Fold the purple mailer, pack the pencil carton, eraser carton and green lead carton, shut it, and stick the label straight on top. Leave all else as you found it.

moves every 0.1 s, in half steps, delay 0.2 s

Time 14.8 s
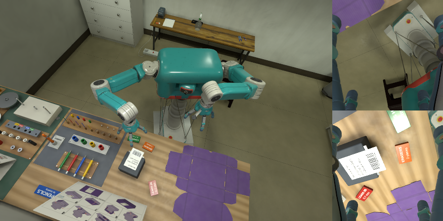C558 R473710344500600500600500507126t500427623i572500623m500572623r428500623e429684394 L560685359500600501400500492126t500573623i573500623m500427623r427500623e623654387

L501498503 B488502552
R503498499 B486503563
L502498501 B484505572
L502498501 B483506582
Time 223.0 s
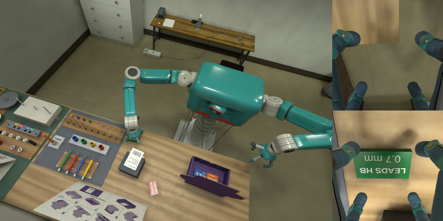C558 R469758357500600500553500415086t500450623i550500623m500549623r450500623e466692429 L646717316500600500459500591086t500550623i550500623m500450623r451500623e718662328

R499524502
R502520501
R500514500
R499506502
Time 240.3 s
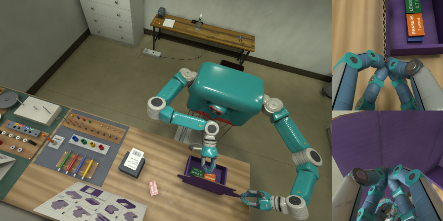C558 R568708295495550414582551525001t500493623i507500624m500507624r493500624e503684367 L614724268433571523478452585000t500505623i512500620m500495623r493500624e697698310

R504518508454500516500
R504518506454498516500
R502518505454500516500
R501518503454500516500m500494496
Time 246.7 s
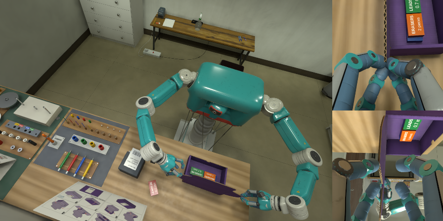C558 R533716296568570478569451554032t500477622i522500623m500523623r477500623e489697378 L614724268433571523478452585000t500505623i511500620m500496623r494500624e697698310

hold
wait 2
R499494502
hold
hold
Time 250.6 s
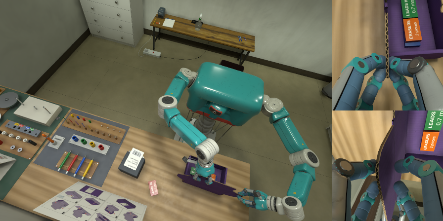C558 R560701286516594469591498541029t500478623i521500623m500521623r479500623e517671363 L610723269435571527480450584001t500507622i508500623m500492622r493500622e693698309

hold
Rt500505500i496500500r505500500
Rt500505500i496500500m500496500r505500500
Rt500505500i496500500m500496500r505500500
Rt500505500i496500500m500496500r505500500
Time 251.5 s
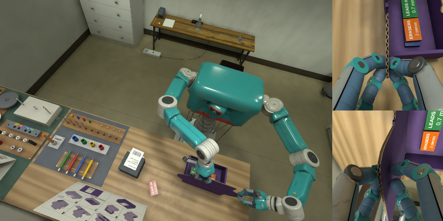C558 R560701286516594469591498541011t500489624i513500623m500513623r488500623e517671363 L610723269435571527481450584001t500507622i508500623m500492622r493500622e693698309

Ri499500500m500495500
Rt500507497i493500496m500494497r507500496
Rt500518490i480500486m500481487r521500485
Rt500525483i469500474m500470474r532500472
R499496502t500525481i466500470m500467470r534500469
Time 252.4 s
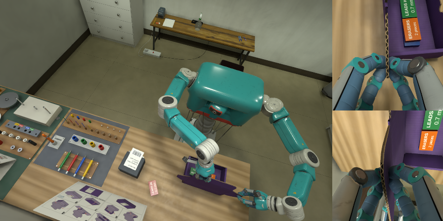C558 R560701286516594470591498542003t500493623i509500622m500509623r493500622e517671363 L610723269435571527480450584001t500507622i508500623m500492622r493500622e693698309

Ri468501472r531501472
R502498507493498502500
R507502524483490507500 Li467500471m499532471r532500473
R509506533473488511500
R508510531463494514500
R508512526457498514500i468501473m500469472r531501473
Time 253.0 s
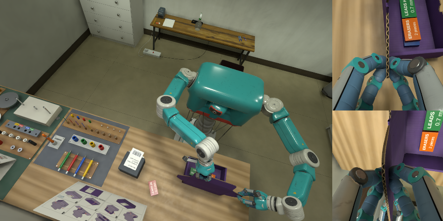C558 R561702289515592463589504546002t500493622i508500622m500508622r493500622e510672365 L610723269435571527481450584001t500507622i507500623m500492622r493500622e693698309

R507514524455500514500i468501473r531501473e456498527
R507516522455500514500i468501473r531501473
R506518519454500516500i468502473r531502473
R506520519454498516500i468502473r531502473
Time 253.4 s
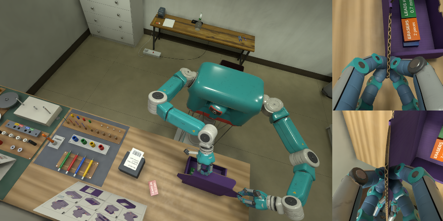C558 R562704293506577436587528542001t500493622i508500622m500508622r493500622e501671371 L610723270435571527481451585001t500507622i507500622m500492622r493500622e693698309

R505522517457498514500i468502473r531502473
R505522515457500514500t500523482i468502473r531502473 Li468501472m499532470
R504524512455500514500i468502472r531502473
R503526510454500516500i468502472r531502473
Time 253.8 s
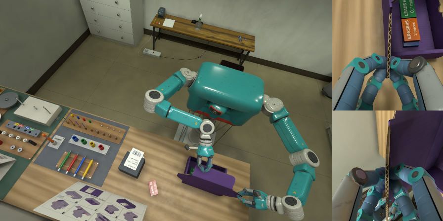C558 R563707296499552415582549529001t500493622i508500622m500508622r493500622e499676372 L610723270435571527481451585001t500507622i507500622m500492622r493500622e693698309

R503526510454500516500i468502472r531502473
R502526507455500514500t500523482i468502472r531502473
R501526504455500514500i468502472r531502473
R501526503457502514500i468502472r531502473e518550485
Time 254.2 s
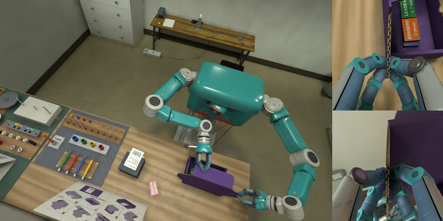C558 R564711297495520402575565509001t500494622i508500622m500508622r493500622e499686369 L610723269435571527481451585001t500507622i507500622m500492622r493500622e693698309

R500526500457502514500i468502472r531502473e520548486
R500526500454500516500i468502472r531503473e521554488 Li468501473m499533470r532501473
R499526497454500516500i468503472r531503473e520552490 Li468501473m499533470r532501473
R499522497464500513500i468503472r531503473e520542492 Li468501473m499533470r532501473
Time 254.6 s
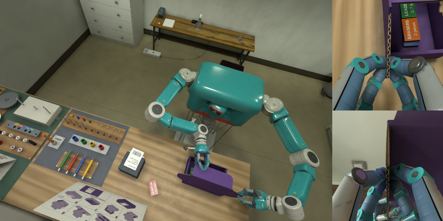C558 R564715298494487401568572486001t500494622i508500622m500508622r493500622e502697367 L610723269435571526481451585001t500507622i507500623m500492622r493500622e693698309

R500514500481500506500i468503472r531503473e510520495 Li468501473m499533470r532501473
R499502502504500499500i468503472r531503473 Li468501473m499533470r532501473
R501488504531502492500i469503472r531503473 Li469501473m499533470r532501473
R501478504549502488500i469503472r531503473 Li469501473m499533469r532501473
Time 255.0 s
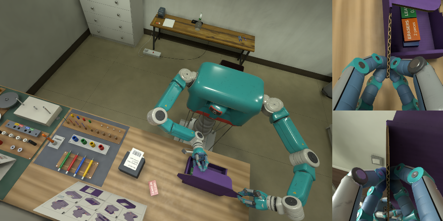C558 R564717297496467406563572472001t500494622i508500622m500508622r493500622e504701366 L610723269435571527481451585001t500507622i507500623m500492623r493500622e693698309

R501476504556500486500i469503472r531503473 Lt499477482i468501473m499533469r532501473
R501474504556500486500i469503472m500469471r531503473 Lt499477482i468501473m499533469r532501473
R500474500554500485500i469503472r531503473 Lt499477482i468501473m499533469r532501473
R499474497555500483500i469503472r531503473e491434514 Lt499477482i469501473m499533469r532501473e498500499
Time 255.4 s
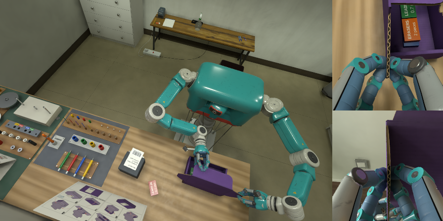C558 R564714298494500400570571496001t500494622i508500622m500508622r493500622e500690368 L610723269435571527481450585001t500507622i507500623m500492622r493500622e693698309

R497474497555502483500i469503472r531503473 Lt499477482i469501473m498533469r532501473
R499478497545500488500i469503472m500468471r531503473 Lt499477482i469501473m498533469r531501473
R500488500525500494500i469503472r531503473 Lt499477482i469501473m498533469r531501473
Ri469503472r531503473 Lt499477482i469501473m498533469r531501473
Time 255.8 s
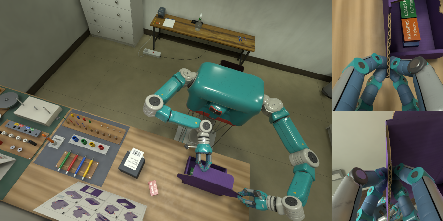C558 R563709297496538408579558521001t500494622i508500622m500508622r493500622e498678371 L610723269435571527481450585001t500507622i507500623m500492622r493500622e693698309

Ri469503472r531504473 Lt499477482i469501473m498533469r531501473
Ri469503472r531504473 Lt499477482i469501473m498533469r531501473
Rt500514491i480502487m500480486r519502487 Lt499477482i469501473m498533469r531501473
Rt500501499i498500499m500498499r502500499 Lt499477482i469501473m498533469r531501473
Rt500499500i501500500m500501500r499500500 Lt499477482i469501473m498533469r531501473
Rt500498500i503500500m500502500r498500500 Lt499477481i469501473m498533468r531501473
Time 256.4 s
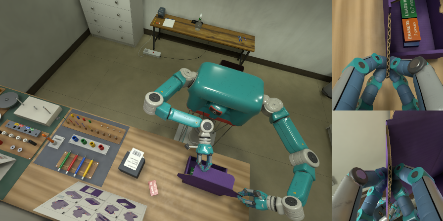C558 R563708297497544410580555524001t500493622i508500622m500508622r493500622e499677371 L610723269435571527481450585001t500507622i507500623m500492622r493500622e693698309

Rt500497499i503500499m500503499r497500499 Lt499477481i469501473m498533468r531501473
Rt500493500i507500500m500507500r492500500 Lt499477481i469501473m498533468r531501473
Rt500486500i514500500m500514500r485500500 Li469501473m498533468r531501473
Rt500485500i511500501m500511501r484500500 Lt499477482i469501473m498533468r531501473
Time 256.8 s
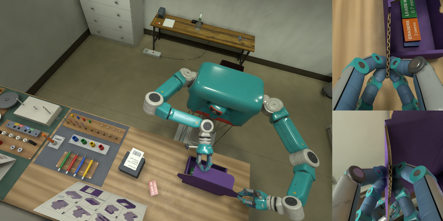C558 R563709297497545411580555525008t500490622i511500622m500511622r490500622e499677371 L610723269435571527481450585001t500507622i507500623m500492622r493500622e693698309

Rt500492501i507500501m500506501r486500500 Lt499477482i469501473m498533468r531501473
Rt500498501r495500501 Lt499477482i469501473m498533468r531501473
Rt500502500r501500500 Lt499477482i469501473m498533468r531501473
Ri499500499m500499499r500500501 Lt499477482i469501473m498533468r531501473
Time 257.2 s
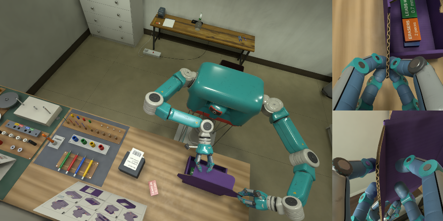C558 R563709297497545411580555525033t500476623i522500623m500522623r474500622e499677371 L610723269435571527481450584001t500507622i507500623m500492622r493500622e693698309

R500492511501500498500t500506498i491500497m500491497r507500498 Lt499477482i469501473m498533468r531501473
R501480528505500498500i490500496m500490496r508500497 Lt499477482i469501473m498533468r531501473
R497472539511498493500i494500498m500494498r505500498 Lt499477482i469501473m498533468r531501473
R484474539517496487500t500502500i499500500m500499500r501500500 Lt499477482i469501473m498533468r531501473
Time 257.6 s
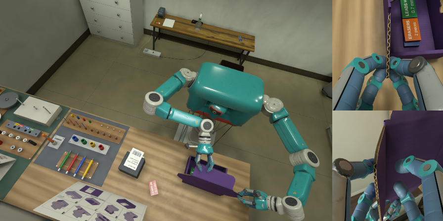C558 R563707299497546411580554526023t500480622i517500621m500516621r478500622e498676372 L610723269435571527481450584001t500507622i507500623m500492622r493500622e693698309

R468480529526492480500 Lt499477482i469501473m498533468r531501473
R453486517533488473500t500495502i508500503m500508503r498500502 Lt499477482i469501474m498533468r531501474
R444490510537486468500 Lt499477482i469501474m498533468r531501474
R440492506537486467500t500496501 Lt499477482i469501474m498533468r531501474
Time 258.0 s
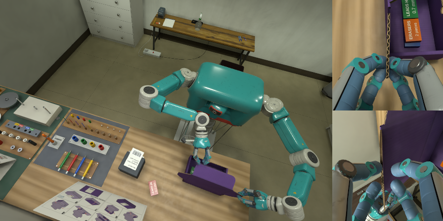C558 R558704305510561421585536538022t500481622i517500621m500516621r478500622e489673381 L610723269435571527481450584001t500507622i507500623m500492622r493500622e693698309

R440490506538484465500t500499500 Lt499477482i469501474m498533468r531501474
R439492504538484465500 Lt499477482i469501474m498533468r531501474
R439498499537484467500 Lt499477482i469501474m498533468r531501474
R436508490539484467500 Lt499477482i469501474m498533468r531501474
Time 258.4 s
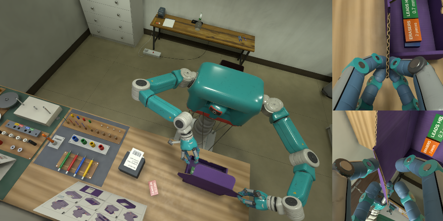C558 R545703307535574442585501553031t500477623i522500623m500522623r477500623e480676392 L610723269435571527481450584001t500507622i507500623m500492622r493500622e693698309

R434520477537484467500 Lt499477482i469501474m498533468r531501474
R435530462534486470500 Lt499477482i469501474m498533468r531501474
R448540456528488476500 Lt499477482i469501474m498533468r531501474
R476548460519492481500 Lt499477482i469501474m498533468r531501474
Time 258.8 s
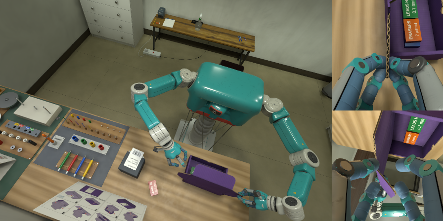C558 R531707303559574468574466558031t500477623i522500623m500522623r477500623e481685387 L610723269435571527480450584001t500507622i507500623m500492622r493500622e693698309

R497544471512494489500 Lt499477482i469501474m498533468r531501474
R505524487506498496500 Lt499477482i469501474m498533468r531501474
Lt499477482i469501474m498533468r531501474
Lt499477482i469501474m498533468r531501474
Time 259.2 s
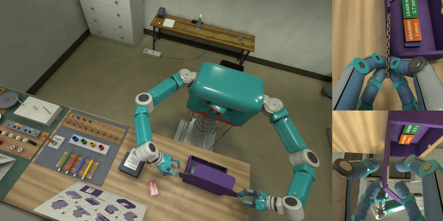C558 R529716296568571479567453557031t500477623i522500623m500522623r477500623e488691379 L610723269435571527481450584001t500507622i507500623m500492622r493500622e693698309

Lt499477482i469501474m498533468r531501474
R504500501 Lt499477482i469501474m498533467r531501474
R516510503 Lt499477482i469501474m498533467r531501474
R526520505502502501500e499508502 Lt499477482i469501474m498533467r531501474
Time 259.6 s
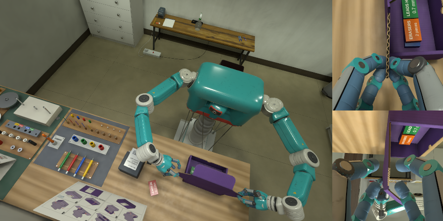C558 R529716296567571478568453557031t500477623i522500623m500522623r477500623e488691379 L610723269435571527481450584001t500507622i507500623m500492622r493500622e693698309

R527524501e503510499 Lt499477482i469501474m498533467r531501474
R525522496501500498500e506512494 Lt499477482i469501474m498533467r531501474
R523522495e507514492 Lt499477482i469501474m498533467r531501474
R518516496e506510494 Lt499477482i469501474m498533467r531501474
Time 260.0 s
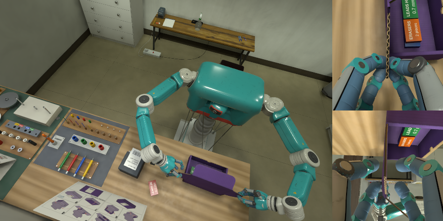C558 R534721296567571479568452556031t500477623i522500623m500522623r477500623e488693378 L610723269435571527481450584001t500507622i507500623m500492622r493500622e693698309

R511506500e503504499 Lt499477482i469501474m498533467r531501474
Lt499477482i469501474m498533467r531501474
Lt499477482i469501474m498533467r531501474
Lt499477482i469501474m497533467r531501474
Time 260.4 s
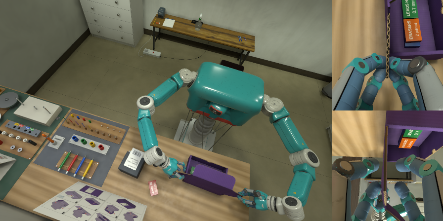C558 R537724295568571479568452556031t500477623i522500623m500522623r477500623e489695378 L610723269435571527481450584001t500507622i507500623m500492622r493500622e693698309

Rt500506500i495500500m500495500r505500500 Lt499477482i469502474m497533467r531501474
Lt499477482i469502474m497533467r531501474
Rt500506500i495500500m500495500r505500500 Lt499477482i469502475m497533467r531501474
Rt500506500i495500500m500495500r505500500 Lt499477482i469502475m497533467r531501474
Rt500505500i495500500m500495500r505500500 Lt499477482i469502475m497534467r531501474
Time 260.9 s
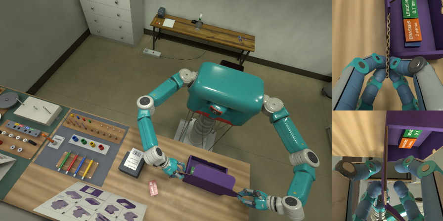C558 R537724295568571479568452556023t500482623i519500623m500519623r481500623e489695378 L610723269435571527481450584001t500507622i507500623m500492622r493500622e693698309

Rt500506500i494500500m500494500r505500500 Lt499477482i469502474m497534467r531501474
Rt500506500i494500500m500494500r505500500 Lt499477482i469502474m497534467r531501474
Rt500506500i494500500m500494500r505500500 Lt499477483i469502475m497534467r531502474
Rt500506500i494500500m500494500r506500500 Lt499477482i469502475m497534467r531502474
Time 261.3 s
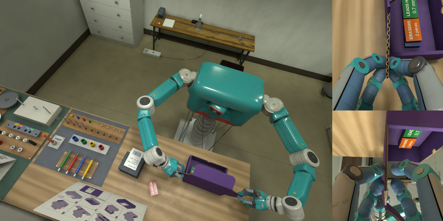C558 R536724295568571479568452556011t500488624i513500624m500513624r486500623e489695378 L610723269435571527481450584001t500507622i507500623m500492622r493500622e693698309

Rt500500499i498500499m500494499r506500499 Lt499477482i470502475m497534467r531502474
Rt500502498i497500498m500497498r503500499 Lt499477482i470502475m497534467r531502474
Rt500512493i485500491m500486491r513500492 Lt499477482i470502475m497534467r531502474
Rt500522486i472500480m500474480r525500481 Lt499477482i470502475m497534467r531502474
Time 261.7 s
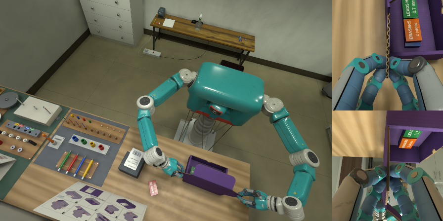C558 R536724295568571479568452556005t500490624i511500624m500509624r490500624e489695378 L610723269435571527481450584001t500507622i507500623m500492622r493500622e693698309

Rt500528480i464500469m500465469r534500470 Lt499477482i470502475m497534467r531502474
Rt500526480i466500470 Lt499477482i470502475m497534467r531502474
Rr532500472 Lt499477482i470502475m497534466r531502474
Lt499477482i470502475m497534466r531502474
Lt499477482i470502475m497534466r531502474
Lt499477482i470502475m497534466r531502474
Lt499477482i470502475m497534466r531502474
Lt499477482i470502475m497534466r531502474
Lt499477482i470502475m497534466r531502474
R502496505499508502500 L502496505500492500500t499477482i470502475m497534466r531502474
R506498513500526500500 L504498514497474501500t499477482i470502475m497534466r531502474
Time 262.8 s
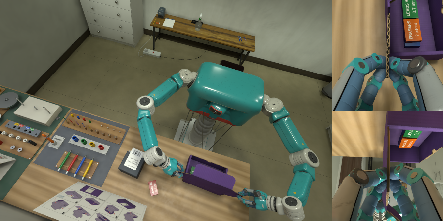C558 R537724295568571479568452556000t500494623i508500623m500507623r492500622e489695378 L610723269435571527481450584001t500507622i507500623m500492622r493500622e693698309

R512498521498542499500 L506496525496458501500t499477482i470502475m497534466r531502474
R514498526498548499500 L506496532497452501500t499478482i470502475m497534466r531502474
R515498524499548497500e468468544 L502496530497452503500t499478482i470502475m497534466r531502474
R515498522501548498500 L501498528497452503500t499478482i470502475m497534466r531502474
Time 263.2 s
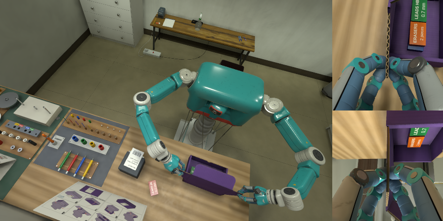C558 R538724298559571461580453537000t500494623i508500623m500507623r492500622e482693386 L611723273430571508459451577001t500507622i507500623m500492622r493500622e705697313

R518498521501548498500 L498498529499452504500t499478483i470502475m497534466r531502474
R520500520501548498500 L496498530499452504500t499478483i470502475m497534466r531502474
R521500518499548496500 L493496527501452504500t499478483i470502475m497534466r531502474
R522500516499548496500 L491496526501452504500t499478483i470502475m497534466r531502474
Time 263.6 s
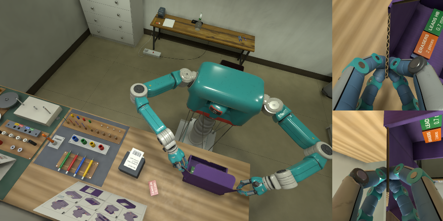C558 R541724302543570443587452507000t500494623i508500623m500507623r492500622e478684392 L611724278431570482435452559001t500506622i507500623m500492622r493500622e715692317

R524500515501550496500 L487496525501452504500t499478483i470502475m497534466r531502474
R526500511501550498500 L486498522501452504500t499478483i470502475m497534466r531502474
R527500507499550497500 L484496522501452504500t499478483i470502475m497534466r531502474
R528500506497550497500 L482496521500450506500t499478483i470502475m497534466r531502474
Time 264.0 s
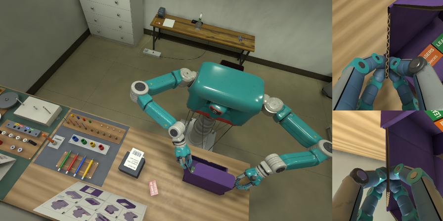C558 R545724304522568430583450477000t500494623i508500623m500507623r492500622e480681390 L609724283440569459420450534001t500506622i507500623m500492622r493500622e714690317

R526500505497548497500 L480496520498450506500t499478483i470502475m497534466r531502474e442512471
R527500503495550496500e549506445 L479498518497450508500t499478483i470502475m497534466r531502474e434512470
R527502501496550494500 L478496515497452508500t499478483i470502475m497534466r531502474
R528500499496548494500 L478496515499452508500t499478483i470502476m497534466r531502475
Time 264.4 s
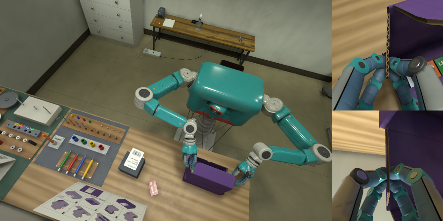C558 R550725305498566425569446451000t500494623i507500622m500507623r492500622e488683379 L606725286456566440415447504001t500507622i507500623m500492622r493500622e703693312

R528502499495548496500 L476498515499452510500t499478482i470502475m497534465r531502474
R527502497495548496500 L476498513497452509500t499478482i470502475m497534465r531502474
R524502498495542496500 L481498512497458508500t499477482i470502475m497534465r531502474e421498489
L488496509t499477483i470502476m497534466r531502474e457488495
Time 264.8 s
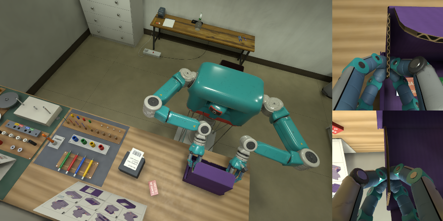C558 R555725305473563427546442433000t500494623i507500622m500507623r492500622e501685368 L602725289475563427422442476001t500507622i507500623m500492622r493500622e685696307

R506500502501508498500 L494494504499494502500t499477483i470502476m497534466r532502473
Lt499477483i470502476m497534466r531502475
Ri467499471r532499471 Lt499477482i470502476m497534466r531502474
Lt498477482i470502476m497534466r531502474
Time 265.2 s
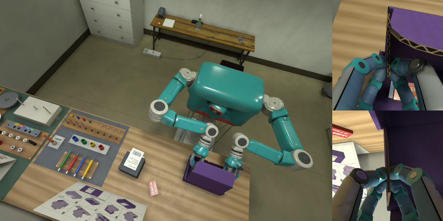C558 R556725305466562429537440429000t500494623i507500622m500507623r492500622e506685365 L601725290482563424426441469001t500507622i507500623m500492622r493500622e680694307

R503498503t500523484i470499476m500469475r529499476 L499496504500504500500t499486491i482501488m498522483r519501487
R506498506501498496500t500521486i472499479m500472478r527499479 L499500508500512500500t500499499i498500499m500502499r502500499
R508500507t500520487i474499481m500473480r525499481 L500502511499526497500t500501500i501500500m500499500r499500500
R506500506499498497500t500519487i475499482m500474481r524499482 L502502511498544495500t500502500i502500500m500497500r498500500
R504500506496498499500t500518488i476499483m500475482r523499483 L507504511498554493500t500503499i502500499m500496499r497500499
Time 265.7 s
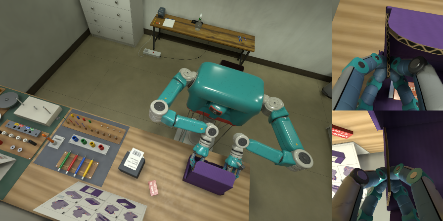C558 R556725305468563429537440429001t500494623i508500623m500508623r492500622e505686365 L601726290478562425424441473003t500508623i509500623m500491623r492500623e683694307

R506502508496498501500i476499484m501476483r523499484 L509506512498558493500t500507500i505500499m500492500r493500499
R505504510494498500500t500517489i477499484r522499484 L510508514498558493500t500513501i511500498m500487501r486500499
R506508513491496501500i477499484r522499484 L512510515498558493500i510500497r485500499
R504510514490496503500i477499484m501477484r522499485 L514512515498558493500t500507500i509500497r491500500
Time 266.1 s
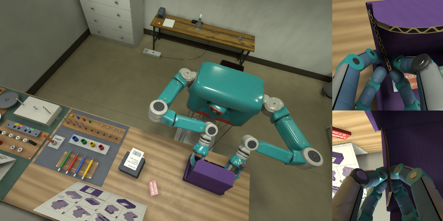C558 R557726306469561427537437432001t500493623i508500623m500508623r492500622e505687365 L602727293453563438417444505014t500514622i518500625m500486622r486500623e700693311

R505512515489498502500i478499484r521499485 L516512516498558493500t500503500r497500501
R505516517487498502500i478499485r521499485 L516514516498554493500r501500501e550472526
R506520519482496502500i478499485r521499485e501516498 L515516518498552493500
R505524521480494503500 L513516517499546496500i499500501
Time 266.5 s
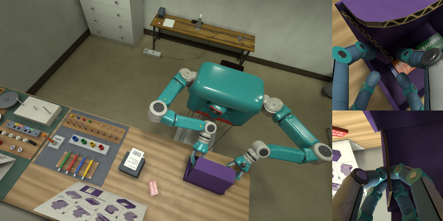C558 R558728309469553421540432439001t500493623i508500623m500508623r492500622e505689365 L605730297435565461424448539033t500523623i528500621m500477623r475500623e713689317

R507526522477494505500 L514518515499540497500i497500501
R505530521476492507500 L514522515499530497500i497500502
R503532520478486509500 L512524515499520497500i497500502
R500532519481482512500 L512524513499512497500i497500501
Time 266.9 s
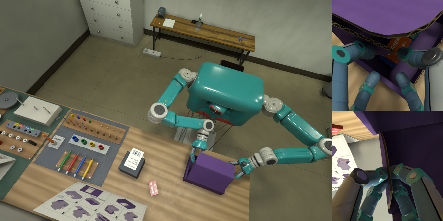C558 R559732313472538412545424453001t500493623i508500623m500508623r492500622e505694365 L608734300428566482439450561033t500524623i527500622m500477623r476500623e718687320

R494530517486476516500 L513522511i498500501
R493522513490478516500e486498510 L510516508
R495512507497488509500 L505506504
Rt500516490i477499484m501477484r521499486
